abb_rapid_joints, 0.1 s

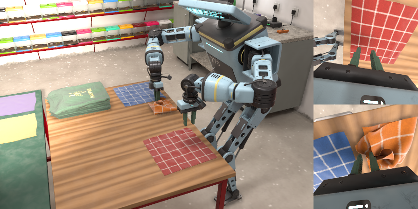R joints 105 41 -102 111 78 -68 70, 445 -146 806, 1 14 -99, -2 99 14, 21. L joints 111 60 -91 114 86 -87 -36, 456 295 910, 0 0 -100, 100 -1 0, 29. Torso joints 417. Base. Camera 1020 1329 1693, -31 -81 -50, -93 37 -2
T_ROB_R: MoveAbsJ [105.2,41.2,-101.8,110.8,77.9,-67.6,70.4], vmax, fine, tool0;
T_ROB_R: g_MoveTo 21.0;
T_ROB_L: MoveAbsJ [111.3,60.0,-90.5,114.1,86.4,-87.4,-36.5], vmax, fine, tool0;
T_ROB_L: g_MoveTo 29.2;
Set_torso [417.3];
Set_base [0.0,0.0,0.0];

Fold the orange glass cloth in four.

T_ROB_R: MoveAbsJ [106.7,39.6,-103.1,110.6,76.8,-72.6,72.3], vmax, fine, tool0;
T_ROB_R: g_MoveTo 24.0;
T_ROB_L: MoveAbsJ [111.3,59.9,-90.5,114.1,86.4,-87.4,-36.4], vmax, fine, tool0;
